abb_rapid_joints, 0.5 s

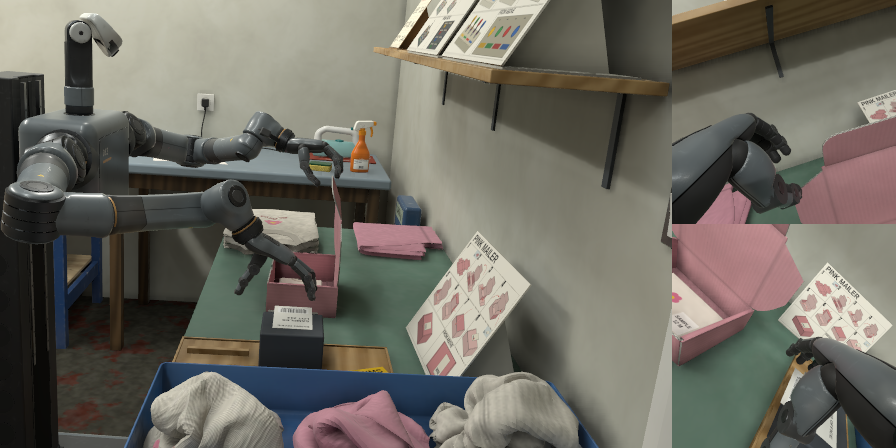R joints 23 84 -32 129 53 -58 49, 542 -272 108, 1 -1 -100, 99 15 1, 96, tips 17 -26 116, 30 119 116, 6 120 117, -19 119 114. L joints 35 68 -30 127 28 -57 80, 628 166 272, 47 -35 -81, -88 -15 -45, 40, tips 17 -19 124, 26 -75 125, 6 -75 124, -15 -75 121. Torso joints 587. Base. Camera 636 -1641 626, 1 97 -26, 100 1 8
T_ROB_R: MoveAbsJ [23.1,84.4,-31.6,129.1,53.1,-58.2,49.2], vmax, fine, tool0;
T_ROB_R: g_MoveTo 96.0;
T_ROB_R: Set_thumb [16.6,-26.0,115.7];
T_ROB_R: Set_index [30.5,118.7,116.0];
T_ROB_R: Set_middle [5.6,119.8,117.1];
T_ROB_R: Set_ring [-19.2,119.1,113.6];
T_ROB_L: MoveAbsJ [35.4,68.0,-30.3,126.7,28.3,-56.6,80.4], vmax, fine, tool0;
T_ROB_L: g_MoveTo 39.8;
T_ROB_L: Set_thumb [17.1,-18.6,123.5];
T_ROB_L: Set_index [26.1,-74.9,124.6];
T_ROB_L: Set_middle [5.6,-74.7,124.2];
T_ROB_L: Set_ring [-15.1,-75.4,121.2];
Set_torso [586.6];
Set_base [0.0,0.0,0.0];

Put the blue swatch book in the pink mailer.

T_ROB_R: MoveAbsJ [22.9,88.4,-29.4,110.3,73.9,-47.9,21.6], vmax, fine, tool0;
T_ROB_R: Set_thumb [16.7,-26.5,115.4];
T_ROB_R: Set_index [30.6,118.8,116.0];
T_ROB_R: Set_ring [-19.4,118.6,113.8];
T_ROB_L: MoveAbsJ [35.5,68.0,-30.4,126.7,28.3,-56.7,80.4], vmax, fine, tool0;
T_ROB_L: g_MoveTo 40.0;
T_ROB_L: Set_thumb [17.2,-18.6,123.5];
T_ROB_L: Set_index [26.0,-75.4,124.6];
T_ROB_L: Set_middle [5.6,-74.6,124.2];
T_ROB_L: Set_ring [-15.2,-75.8,121.2];
